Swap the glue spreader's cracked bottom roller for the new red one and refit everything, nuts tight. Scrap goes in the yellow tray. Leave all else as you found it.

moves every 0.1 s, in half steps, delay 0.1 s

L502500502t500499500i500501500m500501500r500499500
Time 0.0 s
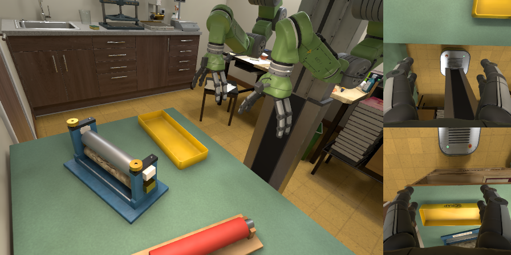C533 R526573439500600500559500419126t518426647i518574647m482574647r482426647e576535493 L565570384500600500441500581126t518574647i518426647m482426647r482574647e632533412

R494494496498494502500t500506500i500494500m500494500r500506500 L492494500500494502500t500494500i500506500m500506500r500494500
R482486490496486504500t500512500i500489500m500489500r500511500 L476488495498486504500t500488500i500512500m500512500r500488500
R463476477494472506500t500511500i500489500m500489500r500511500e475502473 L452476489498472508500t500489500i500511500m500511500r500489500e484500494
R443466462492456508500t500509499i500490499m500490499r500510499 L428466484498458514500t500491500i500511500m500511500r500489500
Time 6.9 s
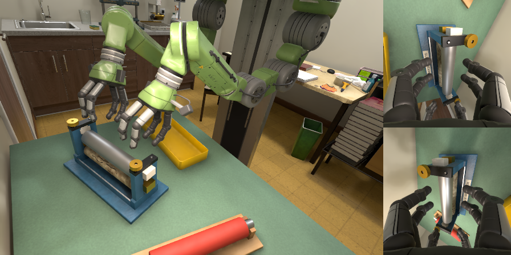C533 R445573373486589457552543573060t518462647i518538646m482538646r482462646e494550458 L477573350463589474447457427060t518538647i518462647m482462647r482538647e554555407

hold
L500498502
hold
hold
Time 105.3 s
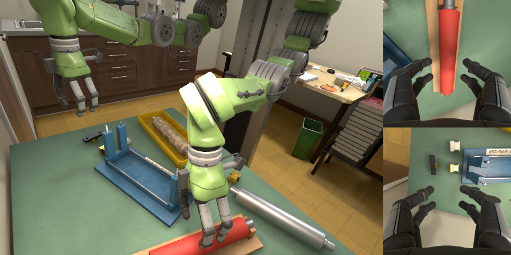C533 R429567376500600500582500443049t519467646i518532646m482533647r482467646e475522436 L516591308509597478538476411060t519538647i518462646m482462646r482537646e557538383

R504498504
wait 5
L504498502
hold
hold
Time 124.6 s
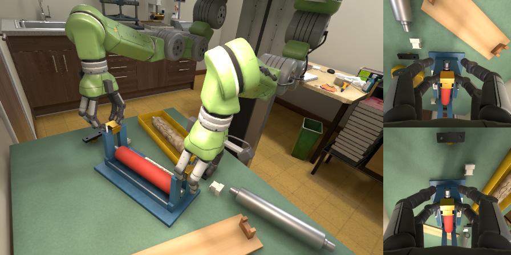C533 R447580376508599493559500581040t518472647i518528646m482520646r482480646e484534443 L512580330490599506443499418052t519534647i518466646m482480644r482521645e563534388

hold
hold
R502514502 L502514502
R502534502 L502532502
R502548502 L504548504
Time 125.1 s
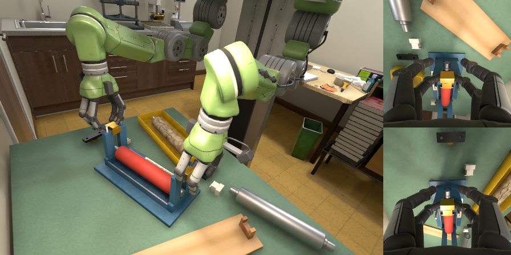C533 R447582376508599493559500581040t518472647i518528646m482520646r482480646e484535443 L512582330490599506443499418052t519534647i518466646m482480644r482521645e563535388

R502552502 L504552502
R502546502 L502546502500500502500
R502536504 L502536504
R504520504 L502518504
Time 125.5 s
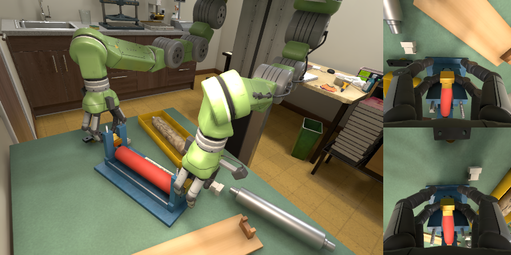C533 R446592376509599494559500581040t518472647i518528646m482520646r482480646e485541444 L512592330490599506443499418052t519534647i518466646m482480644r482521645e564541388

L502504502
R502498502
hold
Rm500485495r500515495 Lm500515495r500485495
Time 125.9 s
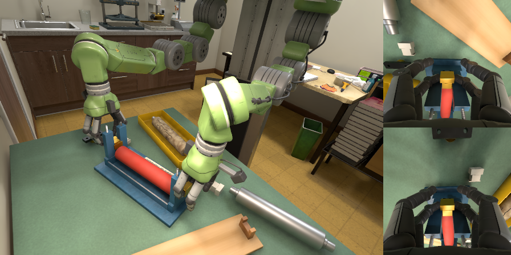C533 R447594376509599493559500581040t518472647i518528646m482520646r482480646e485543444 L512594330490599506443499418052t519534647i518466646m482480644r482521645e564543389

Rm500495499r500505499 Lm500505499r500495499
Rm500501500r500499500 Lm500499500r500501500
Rt500498500i500502500m500501500r500499500 Lt500502500i500498500m500499500r500501500
Rt500497500i500503500m500502500r500499500 Lt500503500i500497500m500498500r500501500
Rt500497500i500504500m500502500r500498500 Lt500504500i500496500m500498500r500502500
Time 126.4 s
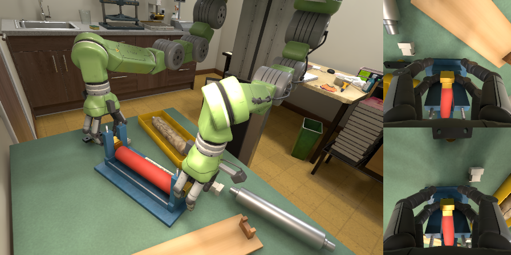C533 R447594376509599493559500581041t518472647i518528646m482522646r482478646e485543444 L512594330490599506443499418053t519534647i518466646m482479645r482523646e564543389

R500496504t500498500m500503500r500498500 L504498502t500506500i500494500m500492500r500508500
R494490510t500501500i500499500 L514492496t500503500i500496500m500484501r500514500
R486484514500502500500t500501500i500499500 L528488493t500501500i500499500m500484501r500512501
R486474514500508500500m500505500r500495500 L542490493500500498500t500498500i500502500m500491501
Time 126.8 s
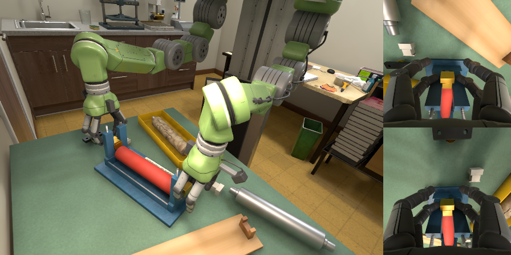C533 R446594377509599493559500581046t518469647i518531646m482524646r482476646e485542444 L512594330490599506443499418064t519540647i518460646m482471645r482530646e564543388

R490466508502518500500m500505500r500494500e494492498 L556496495498500496500e524498505
R488460504506540500500 L574500498498500496500t500499500r500502500
R482458500508564500500 L592504500498500494500r500501500
R476454497508584500500 L604504501496502494500
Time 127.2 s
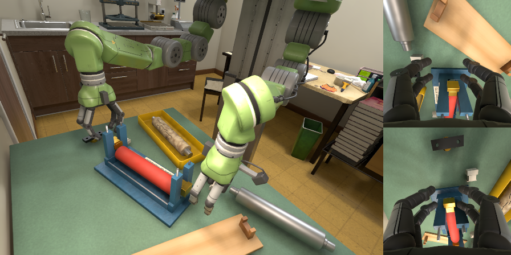C533 R443587378508600494571499571045t518470647i518530646m482529646r482471646e483540444 L524593328491600505443499418061t519538647i518462646m482462646r482537647e570544390

R470450497510596500500m500501500 L612504501496502494500
R468448497510600502500 L616506501498500492500
R468448497508600502500 L614506501498500492500
R470452497506596504500 L602504501498500492500
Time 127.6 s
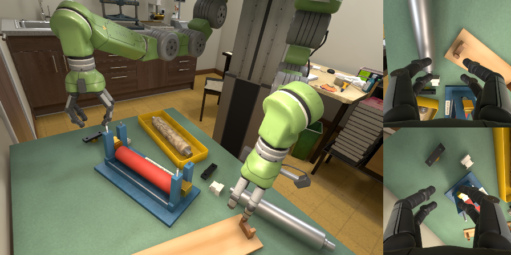C533 R436577377504600497599496512045t518470647i518530646m482530646r482470646e479533440 L547594328495600502442499418060t519538647i518462646m482462646r482538647e582547395

R472456499506588504500 L586504502498500494500
R480466501504570504500 L564502502498502494500
R488476502502548502500 L542500501
R494488502500524502500 L520500503
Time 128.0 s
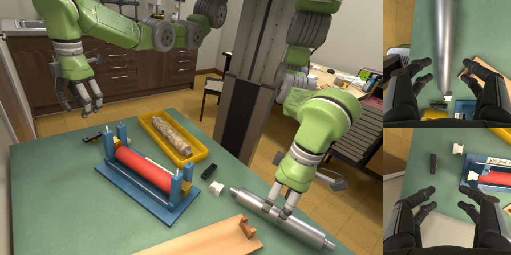C533 R430569376500600500587499451045t518470647i518530646m482530646r482470646e475526437 L565595327499600500442500419060t519538647i518462646m482462646r482538647e590549399

R498494504 L506500502
L502498502
hold
hold
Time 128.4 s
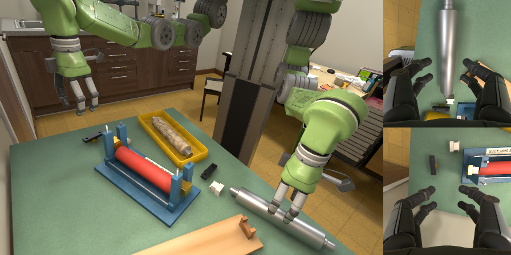C533 R429567376500600500581500441045t518470647i518530646m482530646r482470646e475525436 L568595327500600500442500419060t519538647i518462646m482462646r482538647e590549399

hold
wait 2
L498500502
R502498506
L500498502
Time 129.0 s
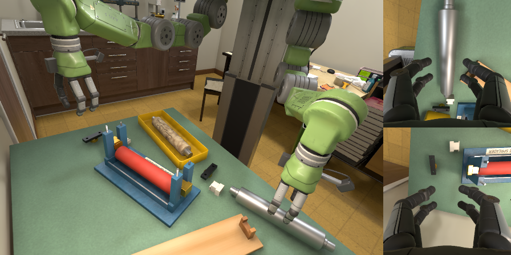C533 R429567376500600500581500442045t518470647i518530646m482530646r482470646e475525436 L568596327500600500442500419060t519538647i518462646m482462646r482538647e590549399

hold
hold
L500514502
L498530502
L498540502
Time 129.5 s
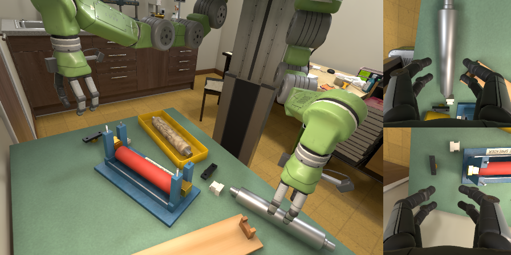C533 R429567376500600500581500442045t518470647i518530646m482530646r482470646e475525436 L568596327500600500442500419060t519538647i518462646m482462646r482538647e590550399

L500540502
L502536502
L502530504
L500516504
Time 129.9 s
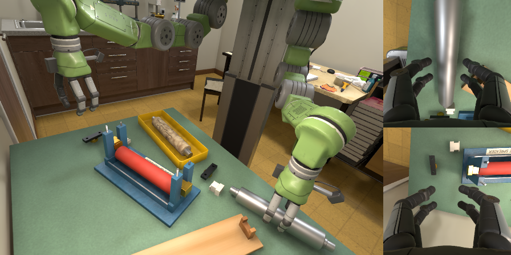C533 R429567376500600500581500442045t518470647i518530646m482530646r482470646e475525436 L568605327500600501442501419060t519538647i518462646m482462646r482538647e590554400

L500504502
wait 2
Lt500497500i500503500m500503500r500497500
Lt500492500i500508500m500508500r500492500
Lt500488500i500512500m500512500r500488500
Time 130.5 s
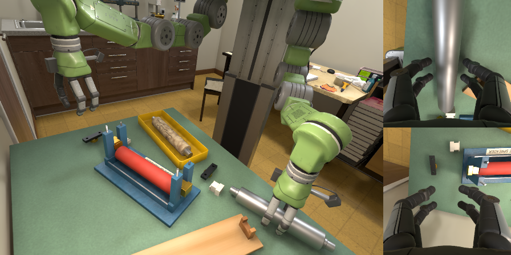C533 R429567376500600500581500442045t518470647i518530646m482530646r482470646e475525436 L567607327500600500442500419059t519537647i518462646m482462646r482537647e590556400

Lt500488500i500512500m500512500r500488500
Lt500495499i500507499m500507499r500493499
Lt500484494i500524492m500524492r500476492
Lt500470486i500543479m500542479r500458479
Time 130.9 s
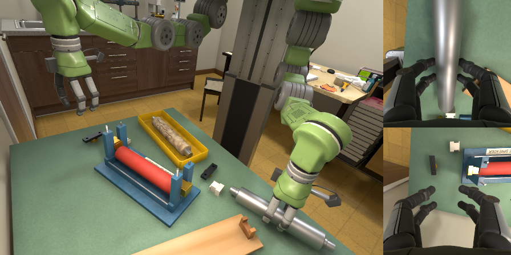C533 R429567376500600500581500442045t518470647i518530646m482530646r482470646e475525436 L568607327500600500442500419040t519527647i518471647m482471647r482528647e590556400

Lt500464482i500549472m500549472r500452471
L500494502t500466483r500453472
L496480504m500548473r500454473
L490464506
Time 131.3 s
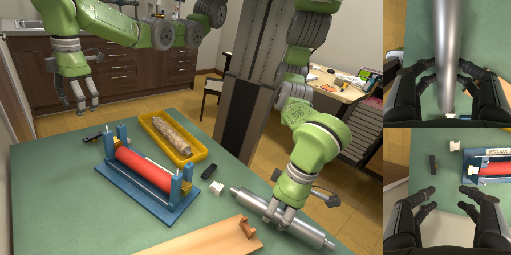C533 R429567376500600500581500442045t518470647i518530646m482530646r482470646e475525436 L567608327500600501442501419037t519525646i518473646m482473646r482525646e590556400

L476446509
L458430515
L439414520
L425402524
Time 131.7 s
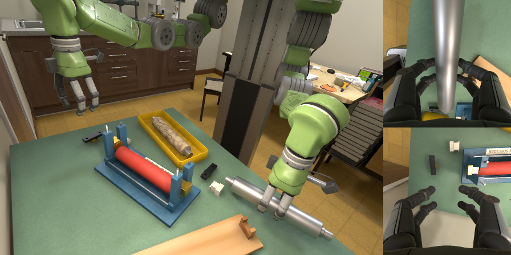C533 R429567376499600500581500442045t518470647i518530646m482530646r482470646e475525436 L561597329500600500442500419037t519525646i518473646m482473646r482525646e588551400

L417400526
L413400526
L407412530
L397426533
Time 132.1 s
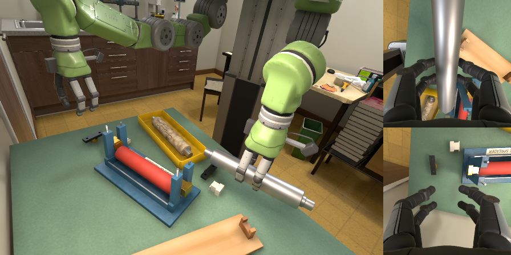C533 R429567376500600500581500442045t518470647i518530646m482530646r482470646e475525436 L543577334500600500442500419037t519525645i518473646m482473646r482525646e580539399

L389448535
L383464537
L379480539
L377490539
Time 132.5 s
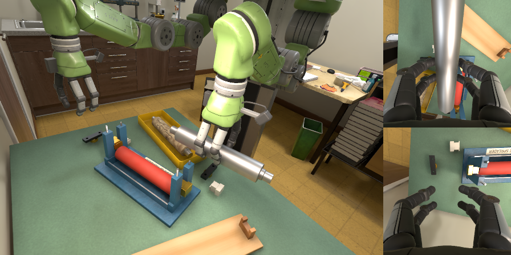C533 R429567376499600500581500442045t518470647i518530646m482530646r482470646e475525436 L519568341501600501442501419037t519525645i518473646m482473646r482525646e568530398

L377494539e422490494
Re498490496 L383494537e422488496
L395494533e432480496
L411494528
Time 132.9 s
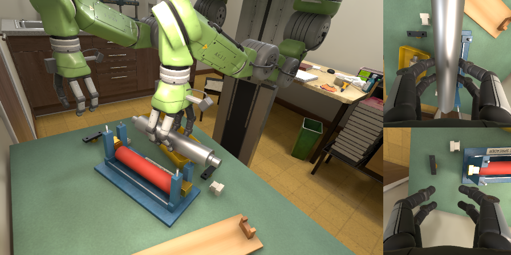C533 R429567376500600500581500442045t518470647i518530646m482530646r482470646e475525436 L493569349501600501442502419037t519525645i518473646m482473646r482525646e551528397

L433506522
L454518517498498504500
L476530509
L494530504
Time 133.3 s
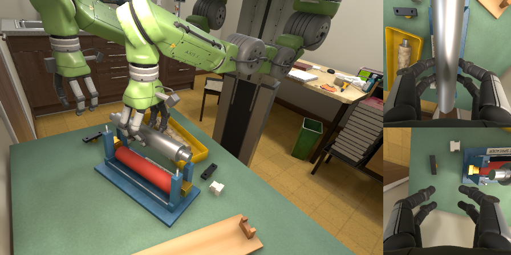C533 R429567376500600500581500442045t518470647i518530646m482530646r482470646e475524437 L479572353501600500442501418037t519525645i518473646m482473646r482525646e541525397

L504518500
L506504500
hold
hold
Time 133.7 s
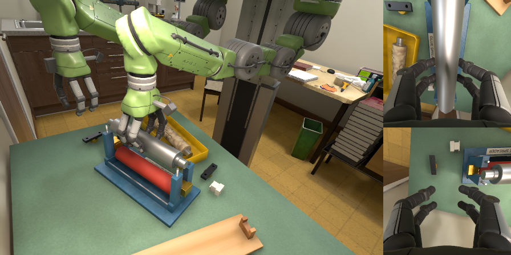C533 R429567376500600500581500442045t518470647i518530646m482530646r482470646e475524437 L478576353500600500442500418037t519525645i518473646m482473646r482525646e540529398

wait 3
L508492502
L510492502
hold
hold
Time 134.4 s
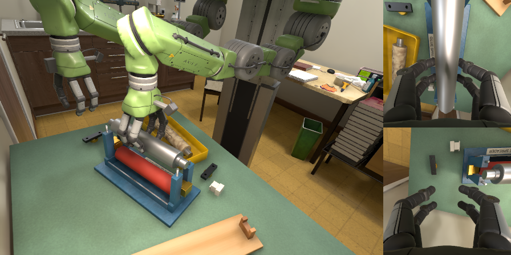C533 R429567376500600500581500442045t518470647i518530646m482530646r482470646e475524437 L479576353500600500442500418037t519525645i518473646m482473646r482525646e541529398

hold
L506500504
L508510504500502500500
L508512502
L506510502
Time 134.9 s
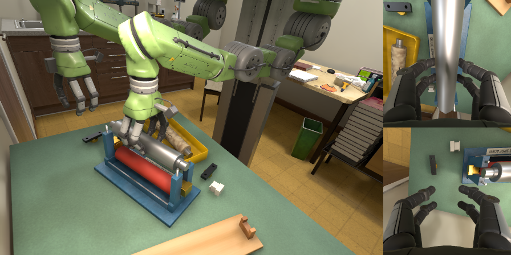C533 R429567376500600500581500442045t518470647i518530646m482530646r482470646e475524437 L479578353500600500442500419037t519525645i518473646m482473646r482525646e541530398

L506508502
L506506504
L504500502
hold
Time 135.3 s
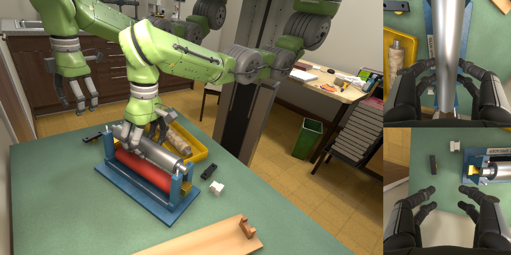C533 R429567376500600500581500442045t518470647i518530646m482530646r482470646e475524437 L479581353500600500442500419037t519525645i518473646m482473646r482525646e541532398

L506494502
hold
L506494502
L506508502
R506498504 L506524502
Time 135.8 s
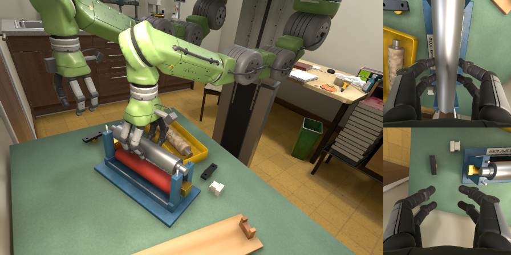C533 R429567376500600500581500442045t518470647i518530646m482530646r482470646e475524437 L479581353500600500442500419037t519525645i518473646m482473646r482525646e541533398

L506532502
L506530502t499467484i500549471m500548472
L506516502
hold
